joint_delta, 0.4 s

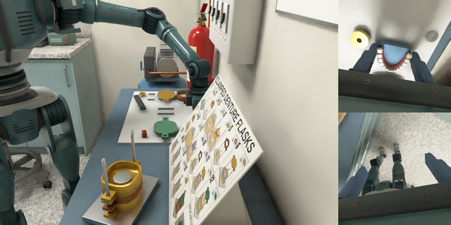R joints 119 47 -94 114 -65 98 -112, 378 -175 1225, 0 0 -100, 0 -100 0, 110. L joints 59 71 -85 77 -94 63 56, 428 504 877, 2 0 -100, 76 -65 2, 63. Torso joints 501. Base. Camera 1038 -150 1347, -69 58 -43, 65 76 0

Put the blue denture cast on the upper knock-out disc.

L526544513635467547574490 B500500500
